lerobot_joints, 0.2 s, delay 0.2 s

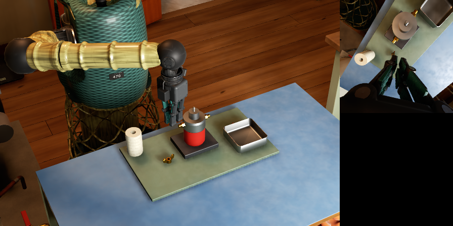R joints 121 17 81 78 -61 -96 -58, 771 58 1060, -1 1 -100, 88 48 -1, 8. Torso joints 421. Camera 2065 -343 2171, -74 22 -63, 31 95 -3
{"j1.pos": 120.5, "j2.pos": 17.1, "j3.pos": 80.9, "j4.pos": 78.4, "j5.pos": -61.0, "j6.pos": -96.3, "j7.pos": -58.2, "grip.pos": 7, "t1.pos": 421.4}

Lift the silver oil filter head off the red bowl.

{"j1.pos": 121.8, "j2.pos": 13.1, "j3.pos": 82.3, "j4.pos": 79.2, "j5.pos": -58.9, "j6.pos": -95.6, "j7.pos": -53.0, "grip.pos": 48, "t1.pos": 421.6}
